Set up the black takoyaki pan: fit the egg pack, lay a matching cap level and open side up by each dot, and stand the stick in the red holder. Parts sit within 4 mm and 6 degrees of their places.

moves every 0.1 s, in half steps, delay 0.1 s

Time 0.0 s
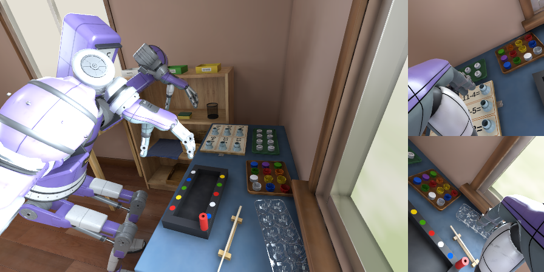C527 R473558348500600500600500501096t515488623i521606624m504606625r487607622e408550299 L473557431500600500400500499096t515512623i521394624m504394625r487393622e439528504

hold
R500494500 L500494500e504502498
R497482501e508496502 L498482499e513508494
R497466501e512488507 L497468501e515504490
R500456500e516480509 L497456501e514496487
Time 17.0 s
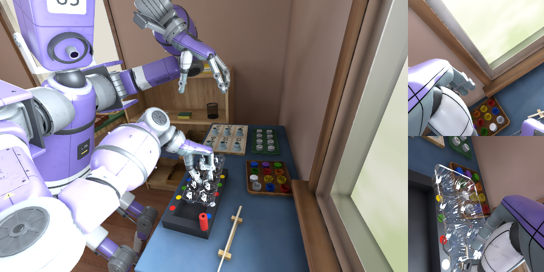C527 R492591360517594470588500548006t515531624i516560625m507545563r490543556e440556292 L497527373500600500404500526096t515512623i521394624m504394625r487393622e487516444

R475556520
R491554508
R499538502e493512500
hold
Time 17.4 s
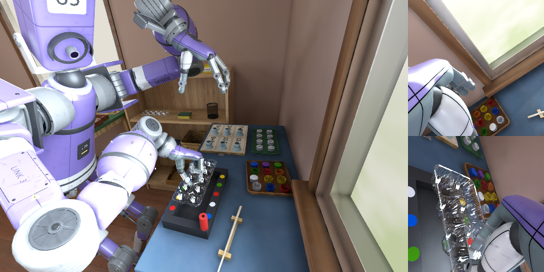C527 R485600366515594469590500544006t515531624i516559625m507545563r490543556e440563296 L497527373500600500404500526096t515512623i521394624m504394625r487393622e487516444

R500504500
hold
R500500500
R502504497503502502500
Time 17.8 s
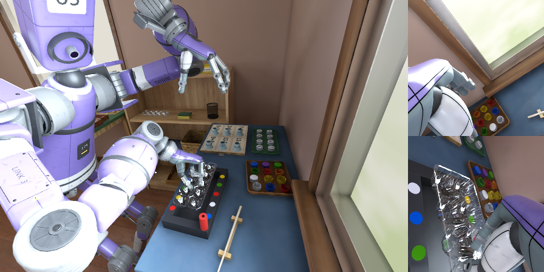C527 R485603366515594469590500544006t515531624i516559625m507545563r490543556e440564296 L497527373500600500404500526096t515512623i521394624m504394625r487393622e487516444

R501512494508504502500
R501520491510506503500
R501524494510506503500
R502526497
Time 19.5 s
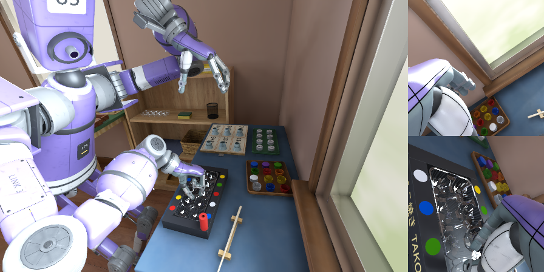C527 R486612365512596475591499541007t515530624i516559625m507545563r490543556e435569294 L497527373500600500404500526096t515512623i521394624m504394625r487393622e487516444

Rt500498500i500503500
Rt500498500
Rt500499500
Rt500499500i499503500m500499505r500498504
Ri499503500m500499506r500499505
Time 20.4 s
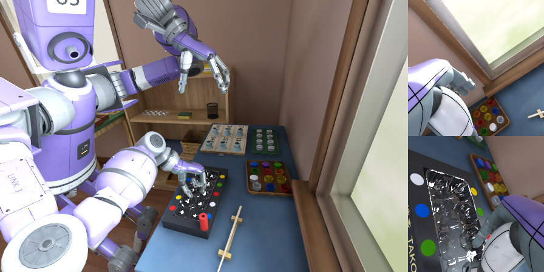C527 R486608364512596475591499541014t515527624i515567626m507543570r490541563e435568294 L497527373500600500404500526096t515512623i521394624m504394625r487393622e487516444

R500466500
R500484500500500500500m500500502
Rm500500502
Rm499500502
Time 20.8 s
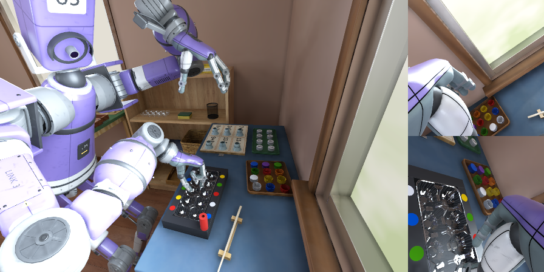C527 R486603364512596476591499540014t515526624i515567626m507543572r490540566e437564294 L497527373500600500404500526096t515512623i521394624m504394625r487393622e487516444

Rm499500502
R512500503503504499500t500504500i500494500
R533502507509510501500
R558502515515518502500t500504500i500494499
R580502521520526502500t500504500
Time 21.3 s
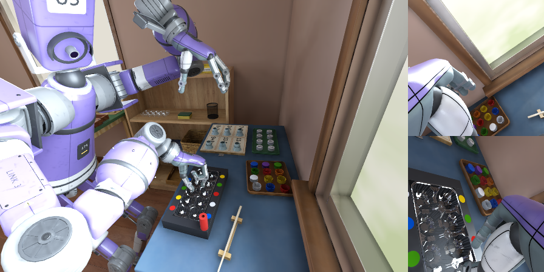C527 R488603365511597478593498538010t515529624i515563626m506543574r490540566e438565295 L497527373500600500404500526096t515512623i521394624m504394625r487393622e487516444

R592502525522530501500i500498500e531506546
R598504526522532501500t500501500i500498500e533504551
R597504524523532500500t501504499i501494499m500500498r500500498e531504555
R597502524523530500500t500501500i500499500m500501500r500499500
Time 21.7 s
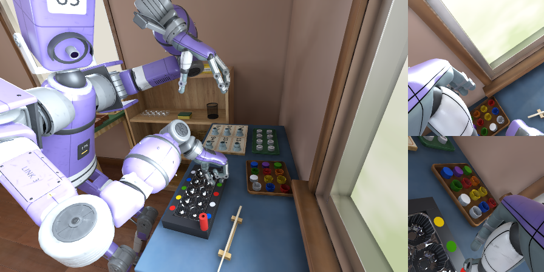C527 R506604370506599490598496518005t515532624i516560625m506543574r490540566e444566304 L497527373500600500404500526096t515512623i521394624m504394625r487393622e487516444

R597504524523530500500t500504499i500496499m500500499r500500499
R596504525523530500500t499499501i499503501m500500501r500500501
R596504525523532500500t500499501
R597502524523532500500m500500501
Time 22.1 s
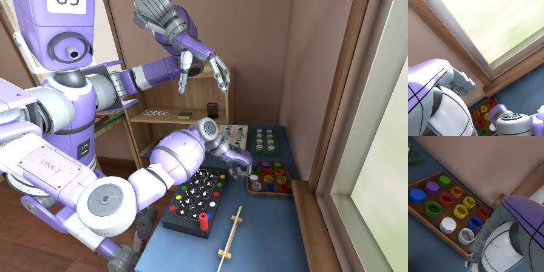C527 R526605375504600505600496495000t515535624i516557625m506543573r490540565e450567316 L497527373500600500404500526096t515512623i521394624m504394625r487393622e487516444

R587506520522530499500i500502500
R572512519520526498500e521478563
R548522514514520499500e515478541
R529526505513516498500e512484523
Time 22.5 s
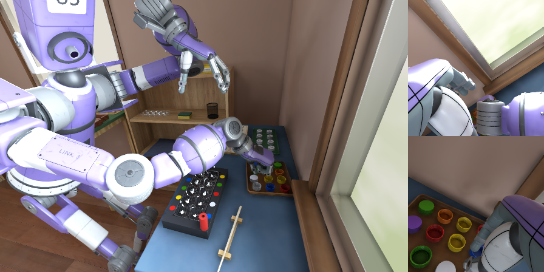C527 R544606380506598520597499474004t515533625i516560625m506543574r490540566e456563332 L497527373500600500404500526096t515512623i521394624m504394625r487393622e487516444

R515522502508512498500e505492512
R507510500
hold
hold
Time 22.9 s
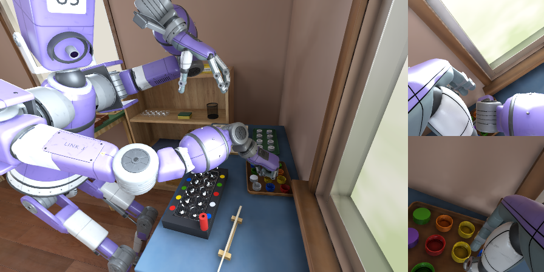C527 R548610381509596525594500466004t515533625i516560625m506543574r490540566e457561335 L497527373500600500404500526096t515512623i521394624m504394625r487393622e487516444

R500500500
R502508508t500504499i500498499
R509522521t501507498i501495498m500500498r500500498e506490529
R509532524t500503499i500499500m501500500r499500500e508486535
R507532516t500504499i500497500m500500498r500500499e506490526
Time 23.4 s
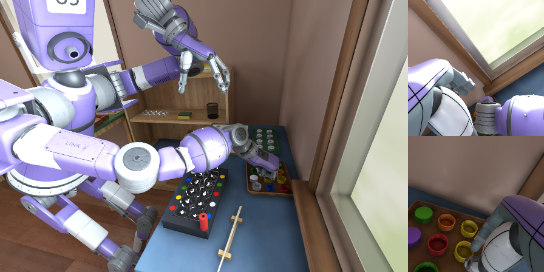C527 R549612383509596525594500466000t515536624i516558624m506543574r490540566e458561338 L497527373500600500404500526096t515512623i521394624m504394625r487393622e487516444

R501526505i500498500m500500497r500500497e501496514
hold
Rt500496501i500503501m500500502r500500502
R500502500m500500502
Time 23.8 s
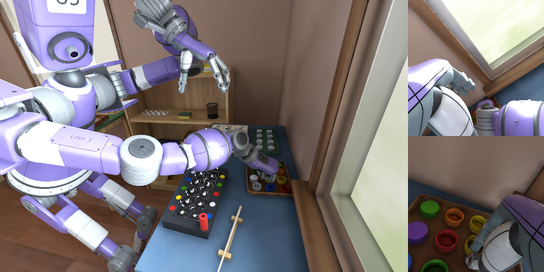C527 R550617385509596525594500466000t515539623i516555624m506544571r490540563e458559342 L497527373500600500404500526096t515512623i521394624m504394625r487393622e487516444

Ri499503501m500500502
Rm500500501
Ri499502501
Rm500500501
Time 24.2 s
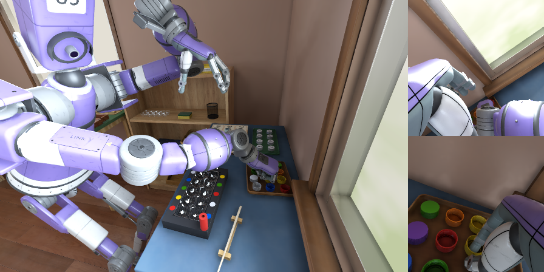C527 R550617385509596525594500466000t515535624i516557625m506543573r490540566e458559342 L497527373500600500404500526096t515512623i521394624m504394625r487393622e487516444

Rt500504500i501496500
Ri501495500
Rt500504500i501495500
Rt500504500i500496500
R497490501t500503499i500497499
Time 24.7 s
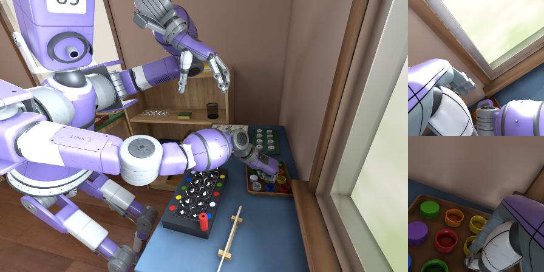C527 R550617385509596525594500466000t515538624i517553626m506543574r490540566e458559342 L497527373500600500404500526096t515512623i521394624m504394625r487393622e487516444

R496470500t500505498i500495498m500500497r500500497e508480479
R480450502t500504498i501496498e509472457
R455442502t500505499i501495499m500500497r500500497e503478435
R428454505m500500497r500500497e495494425
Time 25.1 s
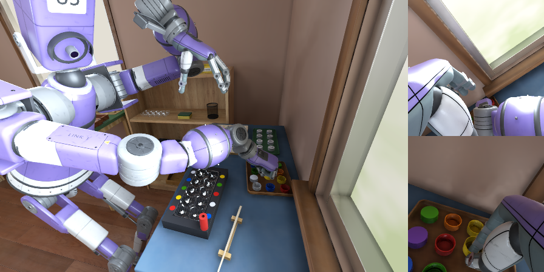C527 R548612385509596525594500466000t515539624i516552625m506544572r490540564e459556337 L498527373500600500404500526096t515512623i521394624m504394625r487393622e487516444

R411478506499498502500r500501498e487506430
R398496508i501494498m500500498r500501498e481516436
R398502508e476528449
R397502507t501506498e476530458
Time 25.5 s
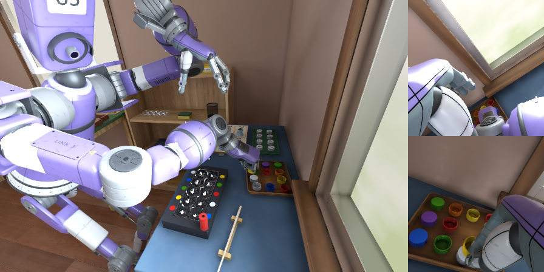C527 R531606387509597524594500467000t515539625i517552626m506544569r490541561e457556323 L497527373500600500404500526096t515512623i521394624m504394625r487393622e487516444

R398502508t501507498m500500499r500500499e477524464
R398504508i500494498m500500498e480520467
R404504507i501493498e482518476
R421502505r500500499e487516483
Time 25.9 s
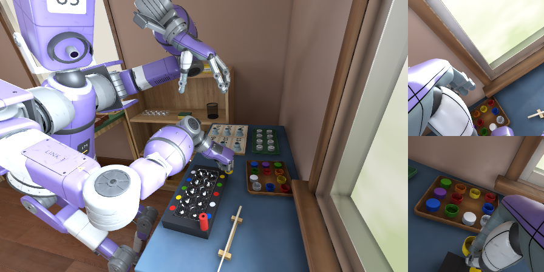C527 R510606388509597525594500467000t515540624i517552626m506544568r490541560e452562315 L497527373500600500404500526096t515512623i521394624m504394625r487393622e487516444

R444502505e492510491
R470502504
R489500503t501505498i500496498
R497500501m500500501r500500501
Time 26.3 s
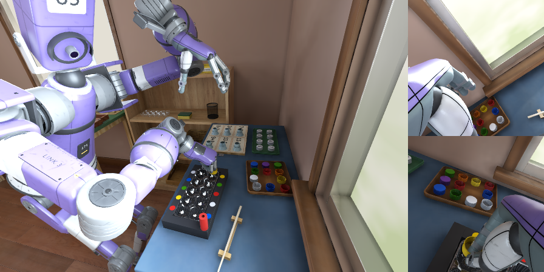C527 R497606389509597524594500467000t515539625i517552626m506544567r490541559e450564313 L497527373500600500404500526096t515512623i521394624m504394625r487393622e487516444

R500500500502498501500
Ri500498499
hold
hold
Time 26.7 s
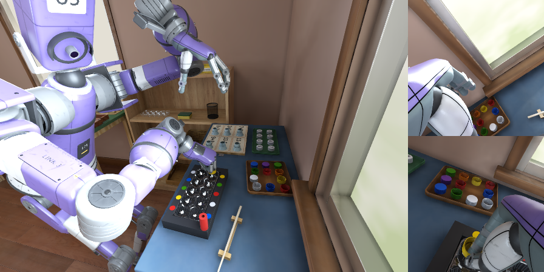C527 R497606389508596525595501468000t515538625i517550625m506544567r490541560e450564312 L497527373500600500404500526096t515512623i521394624m504394625r487393622e487516444

R501508498
R503524495
R502532492
R500532496498500499500
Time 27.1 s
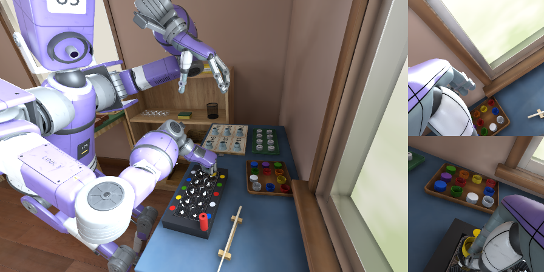C527 R497609389508596525595501468000t515538625i517550625m506544567r490541560e449565312 L497527373500600500404500526096t515512623i521394624m504394625r487393622e487516444

R500522500
hold
hold
Rt502507499
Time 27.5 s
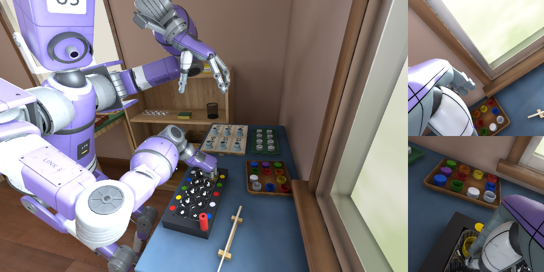C527 R497613389508597525595500468000t515538625i517550625m506544567r490541560e448567312 L497527373500600500404500526096t515512623i521394624m504394625r487393622e487516444

R500502500t501503499i500499500
Rt499500500i500501500
Rt500499499
Rt500498500i500501500
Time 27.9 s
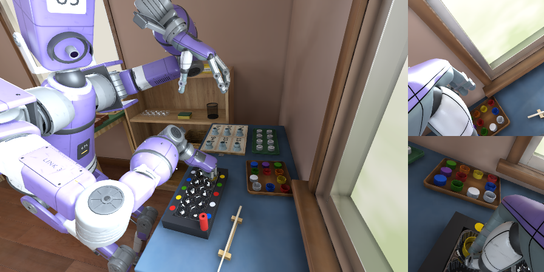C527 R497613389508597525595500468000t515537625i517551625m506544567r490541560e448567312 L497527373500600500404500526096t515512623i521394624m504394625r487393622e487516444

R501500498t500497500i500503501
R503496499t500496500i499505501
R503492499t500491500i498514501m500500503r500499503
R504486500t500491500m500500505r500499504
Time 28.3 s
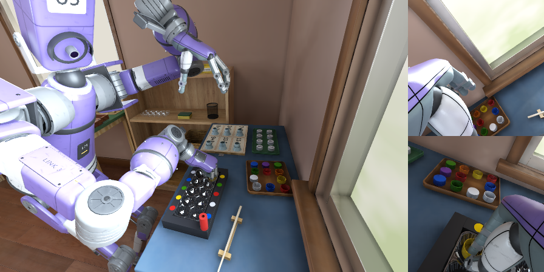C527 R498612388508597525595500468000t515534624i517552626m506544568r490541560e448567312 L497527373500600500404500526096t515512623i521394624m504394625r487393622e487516444

R509482501t500495500i499507499m500500505r500499504
R512482503t500502500i500501499m500500502r500500503
R511494502t500505500m500500502r500500502
R507508500t500506500i500499500
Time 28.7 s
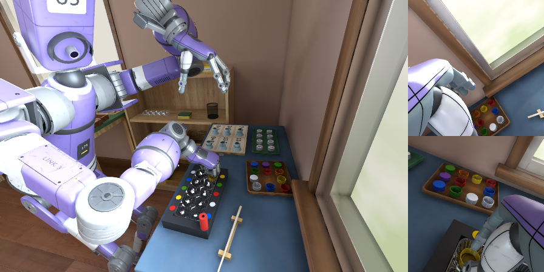C527 R500609389508597524595500468009t515529625i515561625m506544573r490540565e449566312 L497527373500600500404500526096t515512623i521394624m504394625r487393622e487516444

R503516499r500500501e500500500
R503514499t500502500
hold
R500504500
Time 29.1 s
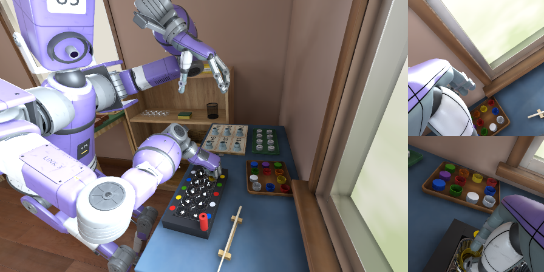C527 R500611388509597525595500468004t515533625i516560625m506543574r490540566e449566312 L497527373500600500404500526096t515512623i521394624m504394625r487393622e487516444

hold
hold
R502492501497494501500
R508478502496486500500
R526468503494478499500
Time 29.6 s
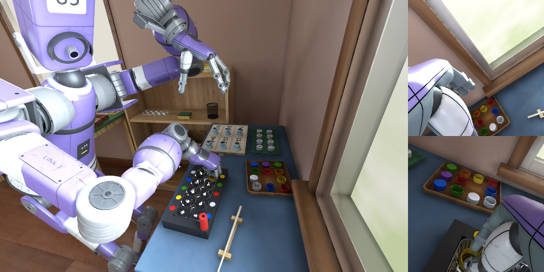C527 R501610389508597524595500470004t515533625i516560626m506544574r490540566e449565312 L497527373500600500404500526096t515512623i521394624m504394625r487393622e487516444

R541468505491472499500
R557478510488468500500
R567490511488466500500e523464520
R572498511489468498500e521468524
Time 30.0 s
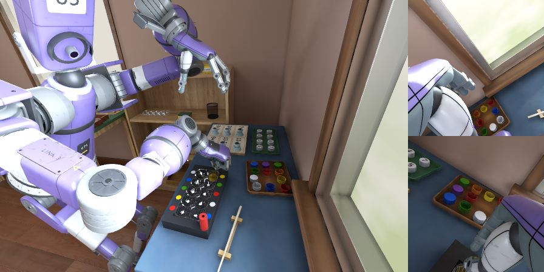C527 R510605390503598518600498490004t515533625i516560626m506544574r490540566e452559313 L497527373500600500404500526096t515512623i521394624m504394625r487393622e487516444

R574498512489468498500
R572500511489468498500
R572500511489468498500
R575500511489468498500
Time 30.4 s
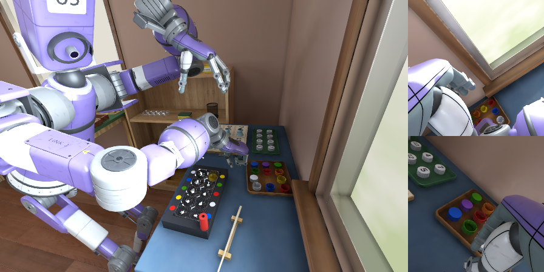C527 R525605392500599510599498514004t515533625i516560626m506544574r490540566e457553319 L497527373500600500404500526096t515512623i521394624m504394625r487393622e487516444

R569500512490468497500
R559508511490472497500
R544516507490476497500
R529520505494480499500
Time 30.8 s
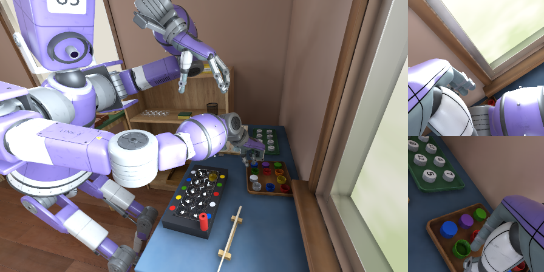C527 R538606394500600503594499535004t515533625i516560626m506544574r490540566e460550331 L497527373500600500404500526096t515512623i521394624m504394625r487393622e487516444

R517522503496486500500
hold
R502506501498498499500
hold
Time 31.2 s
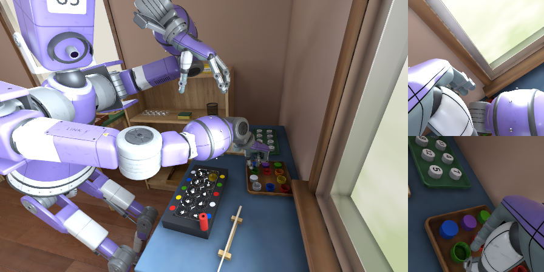C527 R541609394500600500590500543004t515533625i516560626m506544574r490540566e461551338 L497527373500600500404500526096t515512623i521394624m504394625r487393622e487516444

hold
R495516509t500501500i500499500
R492532514t500505499i501495499m500500499r500500499
R493538512t500502500i500498500m500500501r501500500
R497534505t500504499i500496499m500500499r500500499
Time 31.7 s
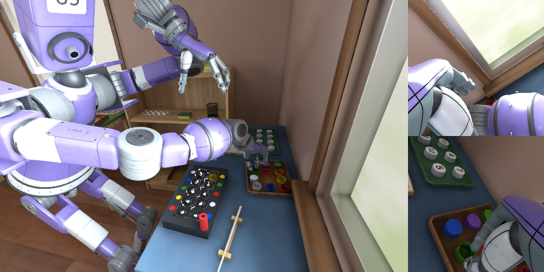C527 R541612395500600500590500543002t515535624i516559625m506544574r490540566e460553339 L497527373500600500404500526096t515512623i521394624m504394625r487393622e487516444

R499520502t500499500i500501500m500500501r500500501
hold
hold
hold
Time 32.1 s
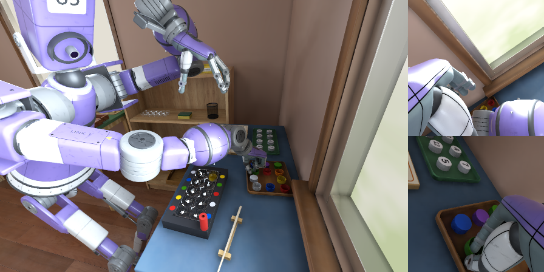C527 R540617396500600500590500543000t515536624i516557625m506544575r490540566e460555341 L497527373500600500404500526096t515512623i521394624m504394625r487393622e487516444

Rt500502500i500499500
Rt500504500i500497500
hold
Rt499504500i500496500
Rt500504500i501496500
Rt500504500
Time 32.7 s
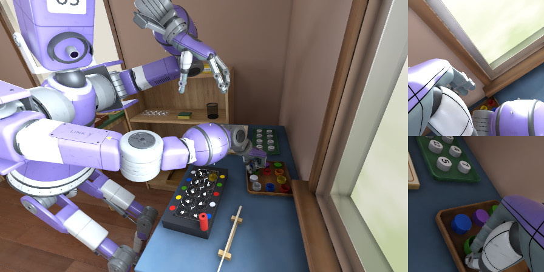C527 R540617396500600500590500543000t515539624i516555625m506544575r490540566e460555341 L497527373500600500404500526096t515512623i521394624m504394625r487393622e487516444

Rt501503499i501497499m500500499r500500499
Rt501505498i501495498m500500497r500500497
R498498499e503492495
R497476498t500507498i500493498m500500497r500500497
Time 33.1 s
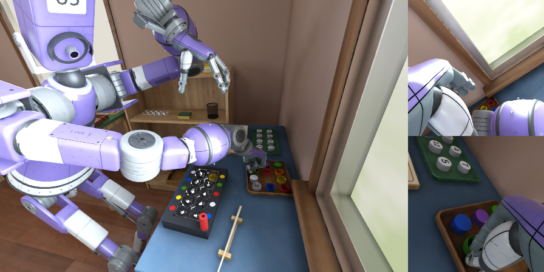C527 R540617396500600500590500543000t515540624i517554625m506544574r490540565e460555341 L497527373500600500404500526096t515512623i521394624m504394625r487393622e487516444

R493454496m500500497r500500497
R480444491500506500500m500500497r500500497
R462454485500516500500
R446470481500526500500t501506498i501494498m500500497r500501498
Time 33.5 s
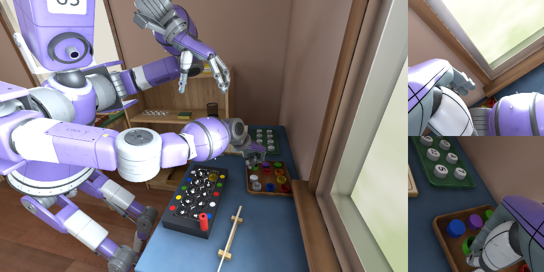C527 R538610395500600500591500541000t515541624i516553626m506544570r490540561e461551335 L497527373500600500404500526096t515512623i521394624m504394625r487393622e487516444

R435486476500532500500
R428496472502536501500e491498448
R426502471502536501500
R425502473499536502500
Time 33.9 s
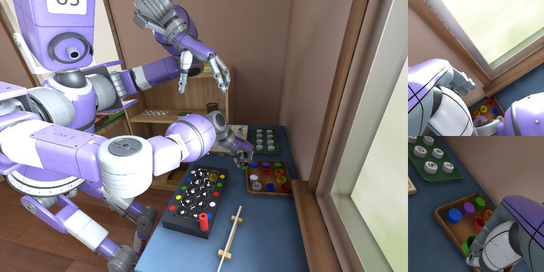C527 R525605391501600500598499521000t515541624i516553626m506544567r490541560e459550322 L497527373500600500404500526096t515512623i521394624m504394625r487393622e487516444

R424504472499538502500
R424502472499538502500
R425504473499536502500e490510481
R425504473499536502500
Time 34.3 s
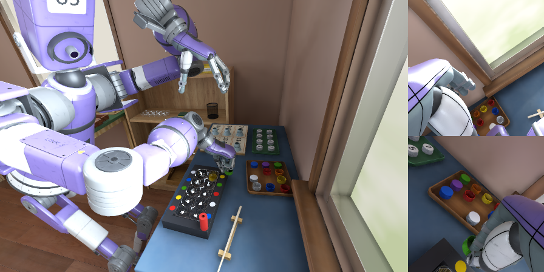C527 R510605385501600501600499494000t515541624i516553626m506544567r490541559e456552315 L497527373500600500404500526096t515512623i521394624m504394625r487393622e487516444

R432502474499534502500
R447502479498528503500
R464502486499518502500
R482502494499508502500
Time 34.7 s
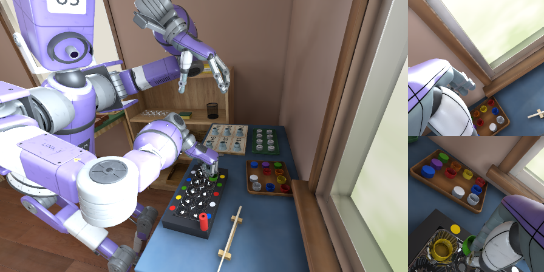C527 R496605380501600501596499471000t515541624i516553626m506544567r490541559e454555313 L497527373500600500404500526096t515512623i521394624m504394625r487393622e487516444

hold
hold
hold
hold
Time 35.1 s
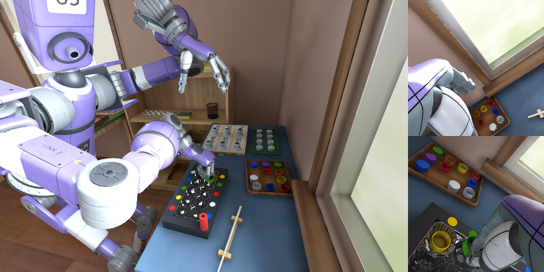C527 R494606379500600500595500468000t515541624i516553626m506544567r490541559e454556313 L497527373500600500404500526096t515512623i521394624m504394625r487393622e487516444

hold
R499502502t502506498
hold
hold
hold
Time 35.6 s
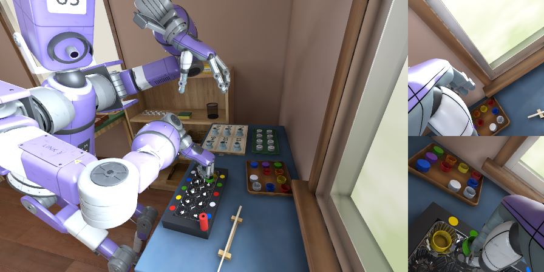C527 R494606379500600500595500468000t515540624i516553626m506544567r490541559e454556313 L497527373500600500404500526096t515512623i521394624m504394625r487393622e487516444

R498514499
R498528496500502500500
R498534496e495512497
R501528498
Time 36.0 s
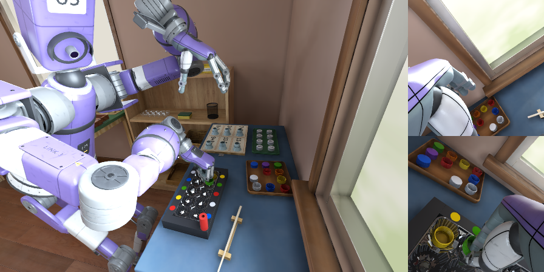C527 R493610379500600500594500467000t515540624i516553626m506544567r490541559e453557313 L497527373500600500404500526096t515512623i521394624m504394625r487393622e487516444

R501516498
R500506500
hold
hold
R500502500t501503499i501497499
